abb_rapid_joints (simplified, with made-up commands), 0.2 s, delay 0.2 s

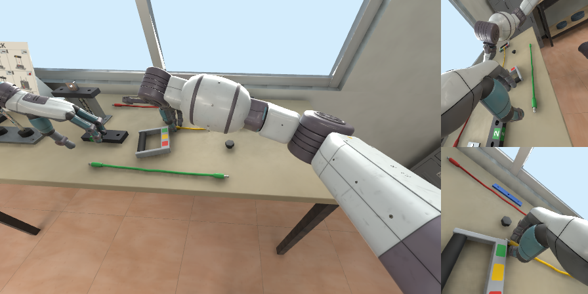R joints 109 10 -76 90 36 -93 75, 809 172 19, 1 0 -100, 100 -5 1, 15, tips 22 43 151, 29 77 153, 6 80 154. L joints 112 81 -73 102 127 -69 -63, 646 416 96, 4 -12 -99, -22 97 -13, 64, tips 21 -16 153, 30 -100 154, 6 -100 154. Torso joints 287. Base. Camera 257 -3 439, 71 -2 -71, -3 -100 0
T_ROB_R: MoveAbsJ [109.1,9.8,-75.6,90.2,36.4,-92.6,75.0], v10, fine, tool0;
T_ROB_R: g_MoveTo 15.1;
T_ROB_R: Set_thumb [21.8,43.1,151.3];
T_ROB_R: Set_index [29.5,77.2,153.2];
T_ROB_R: Set_middle [5.8,80.1,153.7];
T_ROB_L: MoveAbsJ [111.6,81.0,-73.3,101.6,126.8,-69.3,-63.4], v10, fine, tool0;
T_ROB_L: g_MoveTo 64.0;
T_ROB_L: Set_thumb [21.4,-15.9,153.0];
T_ROB_L: Set_index [30.2,-100.4,154.4];
T_ROB_L: Set_middle [5.6,-100.3,154.2];
Set_torso [287.4];
Set_base [0.0,0.0,0.0];

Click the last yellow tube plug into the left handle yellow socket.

T_ROB_R: MoveAbsJ [108.9,9.7,-75.8,90.0,36.2,-92.4,75.0], v10, fine, tool0;
T_ROB_R: g_MoveTo 32.3;
T_ROB_R: Set_thumb [20.8,29.0,153.9];
T_ROB_R: Set_index [29.5,82.2,155.2];
T_ROB_R: Set_middle [5.8,82.0,154.2];
T_ROB_L: MoveAbsJ [111.6,80.9,-73.3,101.5,126.8,-69.4,-63.4], v10, fine, tool0;
T_ROB_L: g_MoveTo 83.9;
T_ROB_L: Set_thumb [21.4,-5.9,153.0];
T_ROB_L: Set_index [30.2,-110.4,154.4];
T_ROB_L: Set_middle [5.7,-110.3,154.2];
